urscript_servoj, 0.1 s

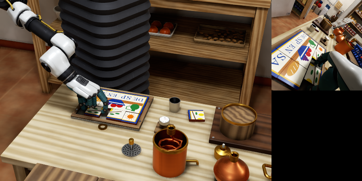R joints -28 42 104 62 -32 -34, 308 -362 789, 11 5 -99, 88 47 12, 63, tips 16 8 124, 24 85 125, 7 85 125, -10 41 61, -21 40 55. Torso joints 449. Base. Camera 1172 -1010 1579, -59 59 -56, 71 71 0
servoj([-0.4888, 0.7306, 1.8094, 1.0743, -0.5647, -0.5928])
rq_move(88)
set_thumb([0.016, 0.008, 0.124])
set_index([0.024, 0.085, 0.125])
set_middle([0.007, 0.085, 0.125])
set_ring([-0.010, 0.041, 0.061])
set_little([-0.021, 0.040, 0.055])
set_torso([0.449])
set_base([0.000, 0.000, 0.0000])

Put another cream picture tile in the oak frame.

servoj([-0.4938, 0.7397, 1.8034, 1.1430, -0.5229, -0.6462])
set_thumb([0.016, 0.007, 0.124])
set_index([0.024, 0.086, 0.125])
set_middle([0.007, 0.086, 0.125])
set_ring([-0.010, 0.041, 0.062])
set_little([-0.021, 0.039, 0.057])
